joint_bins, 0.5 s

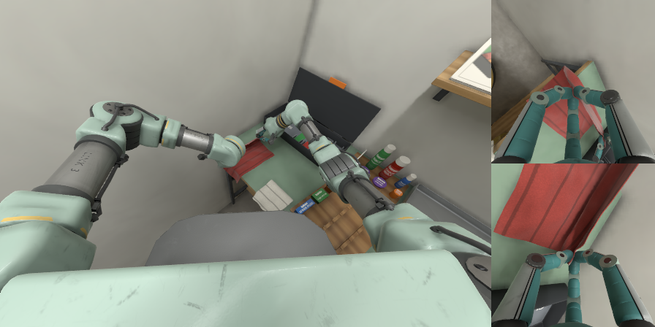R joints 48 13 -31 55 80 -85 -3, 664 -107 871, 26 49 -83, 69 51 51, 0, tips 0 -8 144, 6 6 143, -5 5 142. L joints 80 13 -117 99 72 -94 -14, 536 70 881, 50 19 -85, 68 52 52, 0, tips 0 9 145, 5 -5 144, -5 -3 144. Torso joints 468. Base. Head -3 56. Camera 98 -4 1492, 55 -3 -83, -5 -100 0

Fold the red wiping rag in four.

111 137 134 145 133 136 120 34 128 128 128 128 128 128 128 128 128 118 117 120 130 119 110 155 46 128 128 128 128 128 128 128 128 128 128 128 128 128 128 128
